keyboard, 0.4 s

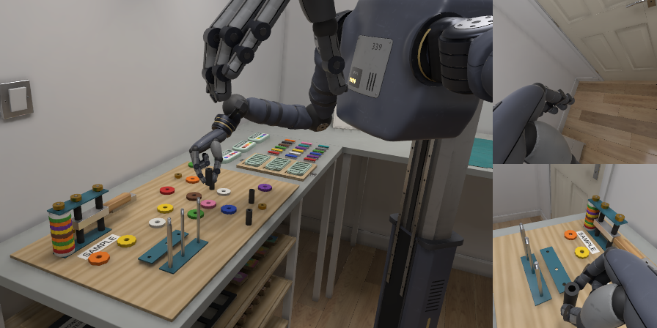R -83 419 1015, 16 87 -47, -94 -1 -34, 5, tips 15 33 124, 16 60 125, 7 45 62, -10 42 56, -22 42 51. L 33 61 380, 0 100 0, 96 0 29, 96, tips 15 12 123, 21 -106 124, 4 -106 125, -13 -107 122, -28 -104 102. Camera 1423, 1 35 94, 100 -4 0

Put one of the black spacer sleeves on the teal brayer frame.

R> a24 r30 s78 q17 x5
